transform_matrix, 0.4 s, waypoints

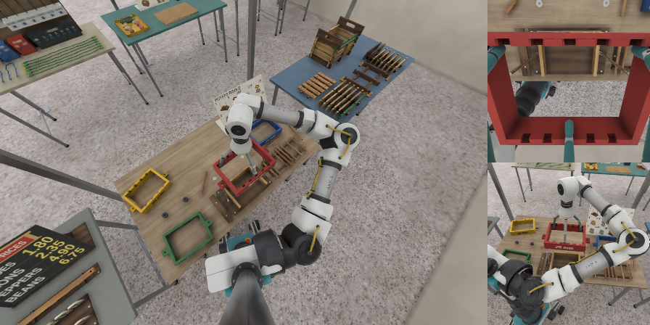R 424 -101 357, -2 -1 -100, -7 -100 1, 175, tips 0 -105 195, 90 53 195, -72 43 202. Base. Camera 98 -23 1052, 42 -11 -90, -26 -97 0
matrix: 0.997 -0.071 -0.016 0.424 -0.071 -0.997 -0.008 -0.101 -0.016 0.009 -1.000 0.357; gripper: 0.175; thumb: 0.000 -0.105 0.195; index: 0.090 0.053 0.195; middle: -0.072 0.043 0.202
base: 0.000 0.000 0.000

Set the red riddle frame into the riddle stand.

matrix: 0.998 -0.067 -0.020 0.423 -0.067 -0.998 -0.010 -0.102 -0.020 0.011 -1.000 0.324; thumb: 0.000 -0.110 0.193; index: 0.112 0.047 0.187; middle: -0.123 0.070 0.173
